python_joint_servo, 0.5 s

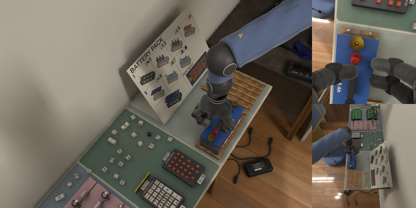R joints 104 47 -120 125 -68 -4 145, 602 -245 116, 1 1 -100, 94 34 1, 18, tips 0 -21 159, 15 20 161, -15 20 160. Torso joints 769. Base. Camera 263 183 1092, 47 -28 -83, -62 -78 -9
arm.servo_j([1.814, 0.813, -2.089, 2.182, -1.192, -0.063, 2.538])
arm.gripper.move(0.018)
arm.move_thumb(0.000, -0.021, 0.159)
arm.move_index(0.015, 0.020, 0.161)
arm.move_middle(-0.015, 0.020, 0.160)
torso.move(0.769)
base.move(0.000, 0.000, 0.000)

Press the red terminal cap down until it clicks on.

arm.servo_j([1.775, 0.823, -2.103, 2.193, -1.181, -0.112, 2.491])
base.move(0.000, 0.000, 0.001)
